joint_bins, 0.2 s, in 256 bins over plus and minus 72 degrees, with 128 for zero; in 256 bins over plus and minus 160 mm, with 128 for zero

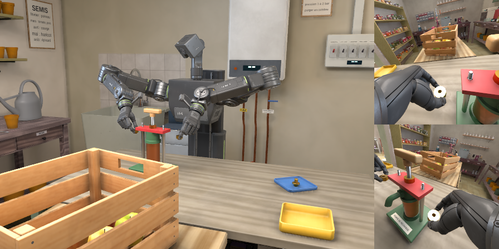R joints 120 47 -123 113 82 -30 74, 530 -78 996, -8 49 -87, 99 17 1, 10, tips 13 23 104, 14 55 105, 5 38 53, -9 36 47, -18 35 42. L joints 123 50 -124 121 55 -56 124, 551 155 1000, 25 -43 -87, -87 -49 -1, 12, tips 13 -21 104, 13 -54 105, 6 -38 55, -9 -35 49, -18 -34 44. Torso joints 661. Base. Camera 1690 732 1302, -88 -42 -20, -43 90 1

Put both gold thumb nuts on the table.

111 130 135 135 92 116 160 0 128 128 128 128 128 128 128 128 128 128 128 128 128 128 128 116 133 127 128 115 140 121 0 128 126 127 128 129 128 128 128 127 128 128 128 128 128 128 128 128 128 128
